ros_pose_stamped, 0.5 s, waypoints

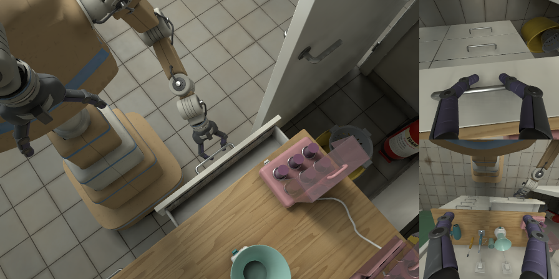R 280 43 645, 0 0 -100, 0 100 0, 126, tips 0 -74 146, 0 74 147. L 357 342 45, 53 6 -84, 1 100 7, 37, tips 0 27 146, 0 -27 147. Camera 597 122 1193, -24 19 -95, 61 79 0
right_pose: {position: {x: 0.2800, y: 0.0433, z: 0.6446}, orientation: {x: -0.001, y: -1.000, z: 0.001, w: 0.001}}
right_gripper: {position: 0.1261}
right_thumb: {thumb_x: 0.0000, thumb_y: -0.0744, thumb_z: 0.1461}
right_index: {index_x: 0.0000, index_y: 0.0736, index_z: 0.1467}
left_pose: {position: {x: 0.3566, y: 0.3416, z: 0.0446}, orientation: {x: 0.012, y: 0.960, z: 0.034, w: 0.277}}
left_gripper: {position: 0.0369}
left_thumb: {thumb_x: 0.0000, thumb_y: 0.0267, thumb_z: 0.1456}
left_index: {index_x: 0.0000, index_y: -0.0268, index_z: 0.1468}

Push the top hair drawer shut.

right_pose: {position: {x: 0.2807, y: 0.0434, z: 0.6443}, orientation: {x: 0.000, y: -1.000, z: 0.000, w: 0.001}}
left_pose: {position: {x: 0.4339, y: 0.3410, z: 0.0471}, orientation: {x: 0.038, y: 0.959, z: 0.025, w: 0.280}}
left_gripper: {position: 0.0382}
left_thumb: {thumb_x: 0.0000, thumb_y: 0.0279, thumb_z: 0.1459}
left_index: {index_x: 0.0000, index_y: -0.0267, index_z: 0.1467}
